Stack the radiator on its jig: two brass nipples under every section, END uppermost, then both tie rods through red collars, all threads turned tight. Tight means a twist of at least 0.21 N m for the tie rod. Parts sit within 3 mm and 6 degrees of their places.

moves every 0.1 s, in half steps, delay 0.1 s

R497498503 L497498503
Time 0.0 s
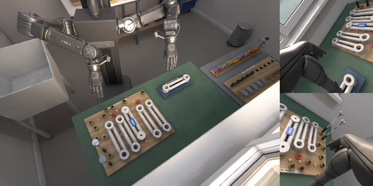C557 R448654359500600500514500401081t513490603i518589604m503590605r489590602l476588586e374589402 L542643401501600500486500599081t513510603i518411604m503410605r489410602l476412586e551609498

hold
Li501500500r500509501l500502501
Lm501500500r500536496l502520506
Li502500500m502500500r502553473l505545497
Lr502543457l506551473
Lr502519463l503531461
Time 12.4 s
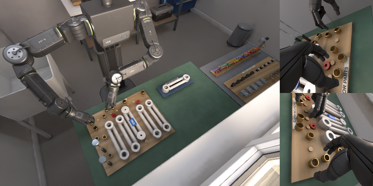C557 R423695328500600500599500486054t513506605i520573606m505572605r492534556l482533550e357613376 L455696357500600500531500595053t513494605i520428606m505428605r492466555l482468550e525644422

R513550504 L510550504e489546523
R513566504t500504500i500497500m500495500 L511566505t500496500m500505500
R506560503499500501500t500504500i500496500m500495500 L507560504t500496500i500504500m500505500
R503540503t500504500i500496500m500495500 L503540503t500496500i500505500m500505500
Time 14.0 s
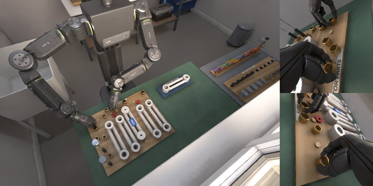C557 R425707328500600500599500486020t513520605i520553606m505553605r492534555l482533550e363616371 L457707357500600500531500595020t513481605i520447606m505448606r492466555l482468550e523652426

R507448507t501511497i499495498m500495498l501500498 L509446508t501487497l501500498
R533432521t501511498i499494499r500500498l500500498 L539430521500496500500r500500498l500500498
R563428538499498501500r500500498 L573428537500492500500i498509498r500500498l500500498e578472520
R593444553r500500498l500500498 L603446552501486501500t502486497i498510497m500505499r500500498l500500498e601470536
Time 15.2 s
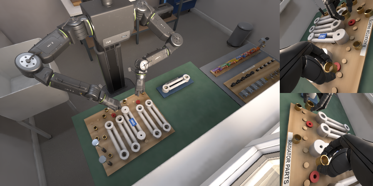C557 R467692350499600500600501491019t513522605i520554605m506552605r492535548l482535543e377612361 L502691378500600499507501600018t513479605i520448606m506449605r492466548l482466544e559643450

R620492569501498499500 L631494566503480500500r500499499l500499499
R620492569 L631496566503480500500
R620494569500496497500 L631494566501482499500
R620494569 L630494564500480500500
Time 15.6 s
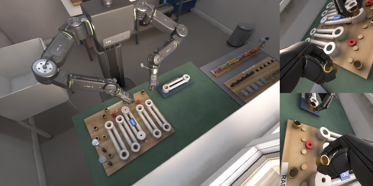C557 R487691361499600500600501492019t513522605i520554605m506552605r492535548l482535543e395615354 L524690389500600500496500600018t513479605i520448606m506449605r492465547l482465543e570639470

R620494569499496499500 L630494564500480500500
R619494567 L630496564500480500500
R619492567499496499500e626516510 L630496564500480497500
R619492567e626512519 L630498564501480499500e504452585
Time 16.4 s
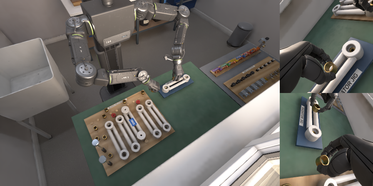C557 R529690384499600500600501497019t513522605i520554605m506552605r492535548l482535543e436622357 L569690410499600500473500596018t513479605i520448606m506449605r492465547l482465543e574624503

R614494563e611508563 L624496561500482497500
R597496555 L607496553501484499500
R574496541 L584496542500486500500
R544498523 L550496526
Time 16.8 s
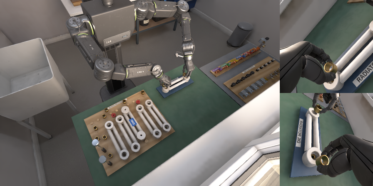C557 R548689395499600500600501498019t513522605i520554605m506552605r492535548l482535543e456624367 L590690420500600500464500593018t513479605i520448606m506449605r492465547l482465543e573619511

L521498512
L504498504
hold
hold
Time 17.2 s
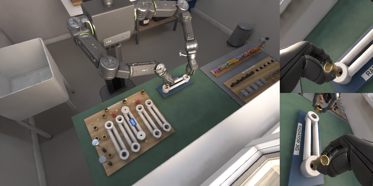C557 R552689397499600500600501498019t513522605i520554605m506552605r492535548l482535543e461625371 L595690422500600500461500592018t513479605i520448606m506449605r492465547l482465543e572618513

L497498500
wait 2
R493498499 L494498497
hold
R494498497 L494496497
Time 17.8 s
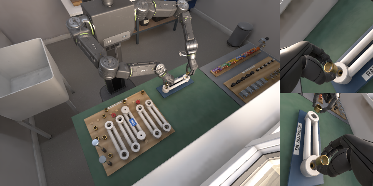C557 R552689396500600500600500498019t513522605i520554605m506552605r492535548l482535543e461625371 L595690422500600500461500592018t513479605i520448606m506449605r492465547l482465543e572618513

Lt504483495m499505498r499499500
hold
L496498501
hold
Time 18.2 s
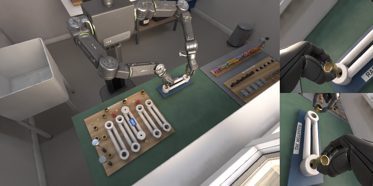C557 R552689396500600500600500498019t513522605i520554605m506552605r492535548l482535543e460625371 L594689422500600500461500592018t514479605i520447606m505449605r491464547l482465543e573618513

R497504500 L499504501
R500518500 L504516501496500501500t501484495i498512496m500504498
R501530501e504530513 L507526501493500504500
R501536501t501516495i500493498m499494498r500501499e500540514 L506532503
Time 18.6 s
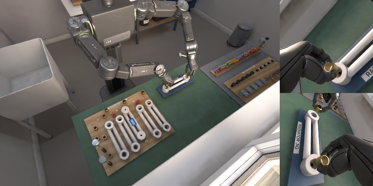C557 R552691396500600500600500498019t513522605i520554605m506552605r492535548l482535543e460625371 L595691422499600499461500592018t514479604i521447606m505449605r491464547l481465543e573619512

R500534503e497544514 L500532503
R499530501e500538514 L497530503
R496524501e500530511 L496524501
R497514500
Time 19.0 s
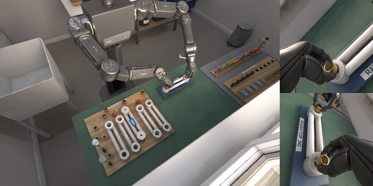C557 R552697396499600500600501498018t513523604i521554605m505553605r492536547l482535543e460632373 L596697422497600497461502592018t514479604i521447606m505449605r491464547l481465543e573620511

hold
hold
hold
hold
R496504499e497512503 Lt501484496m500504499
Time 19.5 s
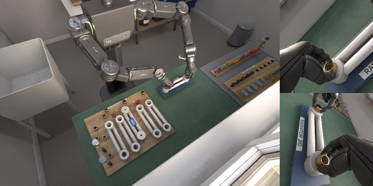C557 R552698396500600500600500498018t513522604i521554605m505553605r492536547l482535543e460634374 L595698422498600497461502592018t514479604i521447606m505449605r491464547l481465543e573621511

hold
hold
hold
hold
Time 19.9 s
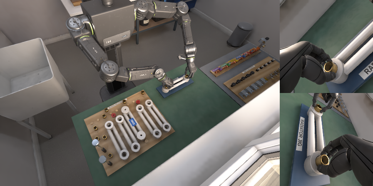C557 R552698396500600500600500498018t513523604i521554605m505553605r492536547l482535543e459635374 L595698422498600497461502592018t513479604i521447606m505449605r491464547l481465543e573621511

hold
R497504497
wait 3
R496504496
hold
Rt502514496i497492498m500493497l500501500
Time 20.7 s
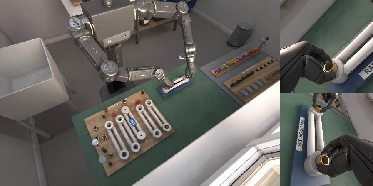C557 R552698396500600500600500498018t513523604i521554605m505553605r492536547l482535543e459635374 L595698422498600497461502592018t513478604i521447606m505449605r491464547l481465543e573621511

hold
hold
R497502497t500507498i499496499m500497499 Lt500492498i499507498m500502499
Rt499500500i501500500m500500501l500499500 L499498499t501500500i500501500m500501500
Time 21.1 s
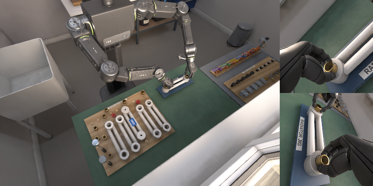C557 R552698396500600500600500498018t514522604i520554605m505553605r492536547l481535543e459635374 L595698422498600497461502592018t513478604i521447606m505449605r491464547l481465543e573621511

R497500497t499499500i501501500m500501500 Lt500501500i500499500m500499500
R497496497t500499500i501502500m500502500 L499492499t500501500i500498500m500498500
R493474496t500499500i500503500m500503500 L496474499t500501500i500498500m500497500
R483452492t500498500i500503500m500504500 L490454493500502500500t500502500i500497500m500497500
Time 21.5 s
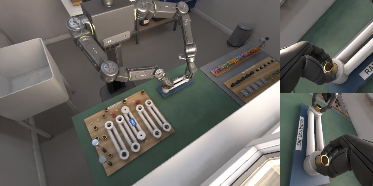C557 R552698395500600500600500498022t514520604i521555605m505554605r492536547l481535543e459635374 L596698422497600497461502592022t513481605i521445606m505447605r491464547l481465543e573621511

R449448478500504500500t499493500i500509500m500510500r500500502l500500502 L473452471499514496500t500507500i499490499m500490500r500502502l500501502
R412458462500508500500t499488500i499513500m500514500r500499503l501499503 L451464447498528493500t500512500i499486499m500486500r501502503l501502503
R384474447500510500500t499488500i499513500m500514500r500498506l501499505 L434482425498540490500t500515500i499484499m500482500r500501505l501502505
R372484440500512500500r500500504e383486437 L428494416498544490500t500512500i500488500m500486500l500500503
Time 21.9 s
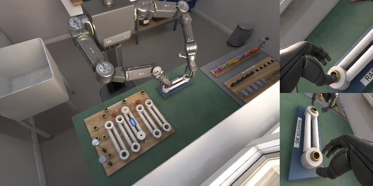C557 R546691392500600499600500496038t513514604i521565606m505564605r492535549l481534545e453632367 L592691418499600497467503594038t513487605i520436606m505438606r491466549l482466545e573620510

R370488439501512501500r500500502e380482446 L426500412497544489500t500505500r500500502l500500503
R369490440501512501500r500500502l500500501 L426500412497544489500r500500502
R369490440501512501500l500500501 L425500414497544489500e508518419
R369490440501512501500l500500501 L425500414496546490500r500500502l500500501
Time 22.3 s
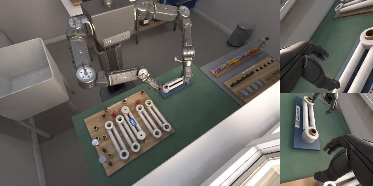C557 R525688382500600500599500489054t512506604i520572605m505572605r492534553l482533548e432629357 L581691403504600496493505600061t513497605i520424606m505424606r491466553l482467549e575624500

R369488440501512501500r500500502l500500501 L426500412496546490500
R369490440500512503500 L425502411496546490500l501500501
R369490440500512503500e369470504 L425502411497544489500r500500501
R369490440500512503500e367468514 L423500412497544489500
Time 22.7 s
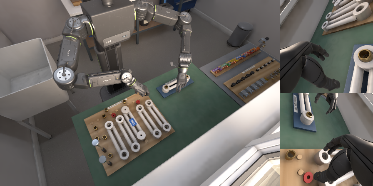C557 R503686372500600500598500482054t512506604i520572605m505572605r492534555l482533549e409627354 L568691388508599492520506598060t513497605i520424606m505424605r492466555l482467550e575627486

R370488439500512500500l501499501e369462524 L425500414497544489500
R369490440500512500500 L426500415496544490500
R369490440501512501500 L429502415496544490500
R370490442501512501500 L429502415497544489500
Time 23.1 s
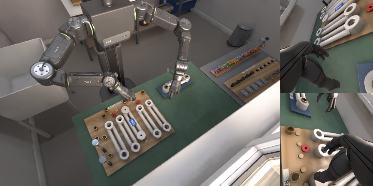C557 R481685361500600500597500475054t512506604i520572605m505572605r492534556l482533550e386621358 L556692373512599488545505589060t513497605i520424606m505424605r492466555l482467550e573630469

R372490440501514501500 L429502415496544487500
R373488441500514500500 L428502414496546487500
R373488441499512501500 L429502415494546489500e439512399
R377488443499512501500 L429502418496544490500
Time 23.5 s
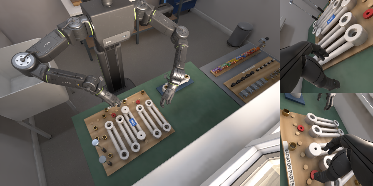C557 R459683351500600500595500468054t512506604i520572605m505572605r492534556l483532550e366616368 L544692358514597483567503574060t513497605i520424606m505424605r492466555l482467550e565633453

R393490450500510503500 L439500430496536490500
R417492462501508501500 L452500446497528492500
R449494478 L473500468497518494500
hold
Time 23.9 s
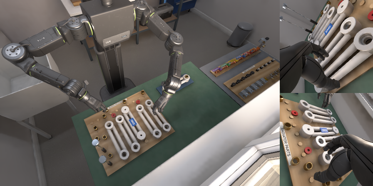C557 R440681342500600500593500462054t512506604i520572605m505572605r492534556l483532550e355613379 L533693345515596478583500556060t513497605i520424606m505424605r492466555l482467550e555635438

R494498500
hold
hold
hold
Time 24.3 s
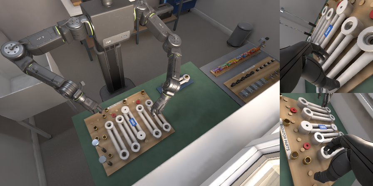C557 R437681340500600500592501462054t512506604i520572605m505572605r492534556l483532550e353612380 L531693343515596477585500553060t513497605i520424606m505424605r492466555l482467550e552635436

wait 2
R504498504 L503498506
L504498507
R503498506
hold
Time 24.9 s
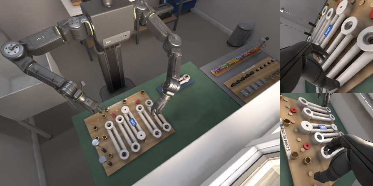C557 R437681340499600501592501462054t512506604i520572605m505572605r492534556l483532550e353612380 L532693343515596477585500553060t513497605i520424606m505424605r492466555l482467550e553635436

hold
L500498503
hold
L500504503
L500520503
L500538503
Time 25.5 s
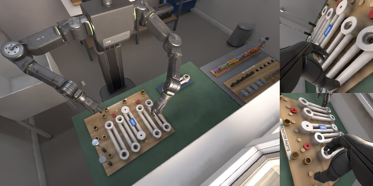C557 R438681341499600501592501462054t512506604i520572605m505572605r492534556l483532550e353612380 L532693343515596477585500553060t513497605i520424606m505424605r492466555l482467550e553635436

L500552503501500501500
L500556503
L500552503
L500542503
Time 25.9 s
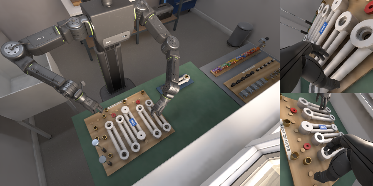C557 R438681341499600501592501462054t512506604i520572605m505572605r492534556l483532550e353612380 L532701343514596477585500553060t513497605i520424606m505424605r492466555l482467550e549639435

L500524503
L500510503
hold
hold
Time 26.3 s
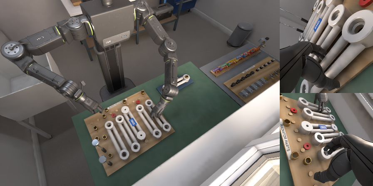C557 R438681341499600501592501462054t512506604i520572605m505572605r492534556l483532550e353612380 L532706343514596477585500553060t513497605i520424606m505424605r492466555l482467550e546642434

hold
L499498504497500500500t500497500i500502500m501504500
Lt500496500i500503500m501505500
Li500503500m500505500
L501498504500500500500t499496500i500503500m500505500
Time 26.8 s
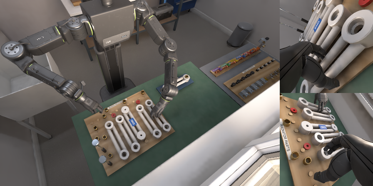C557 R438681341499600501592501462054t512506604i520572605m505572605r492534556l483532550e353612380 L532707343514596476585500553055t513494605i520426606m506428606r492466555l482467550e547642435

Li500504500m500505500
Lt500496500m500500499
Lt500501500i500504500
Li500504500m500499500
L500498503t500497500i499501500m500503500
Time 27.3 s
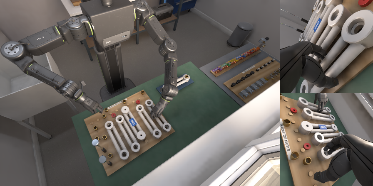C557 R438681340499600501592501462054t512506604i520572605m505572605r492534556l483532550e353612380 L532707343514596477585500553051t513492605i520430606m505428605r492466555l482467550e547642435

L500494503t501487499i499505499m500507499r500500498l500500498
L500472503t501477497i499510499m500511498
L501446504500498500500t501476496i499512499m499511498r500500498e526470505
L506424514500492500500t501475495i499513498m499513497r500500498l501500498e546456519
L513414529500484500500i499514498m499514497r500500498e560450533
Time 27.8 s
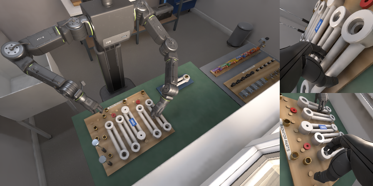C557 R438681340499600501592501462054t512506604i520572605m505572605r492534556l483532550e353612380 L532704343515596477585500553047t513490605i520431606m506430605r492466553l482467548e549641435

L529428556499474501500r500500498l501500498e573454560
L544446576499466501500i499513498r500500498l500500498e576460579
L547468584500460503500e568468582
L544482578500458503500t500475495m500513497r500500498l500500498e554476574
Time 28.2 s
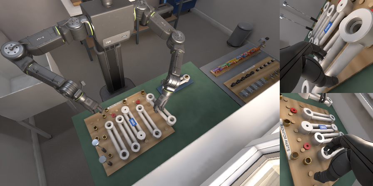C557 R438681340499600501592501462054t512506604i520572605m505572605r492534556l483532550e353612380 L536692350518596478577500564046t513490605i520432605m505431605r492466551l483467546e560633444

L537488566500456503500
L532492559500454500500r500499498l500499498
L531492557500452500500
L532494559501452501500
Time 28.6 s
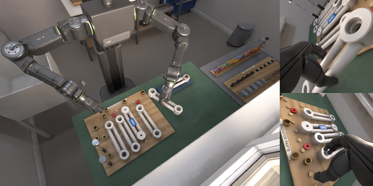C557 R438681341499600501592501462054t512506604i520572605m505572605r492534556l483532550e353613380 L544690362522596483558500581046t513490605i520432605m505431605r492466549l482467544e569629457

L536494563501450501500
L539492566501450501500t500475495r500499499l500499499
L541494570500450500500
L542494571500452500500
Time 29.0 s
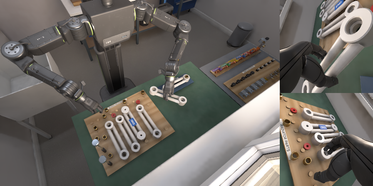C557 R438681341499600501592501462054t512506604i520572605m505572605r492534556l483532550e353613380 L550689372526596491532500595046t513490605i520432605m505431605r492465548l482466543e572630467

L542494574500452500500
L544494573500452500500
L544494573500450500500
L544494573503450500500
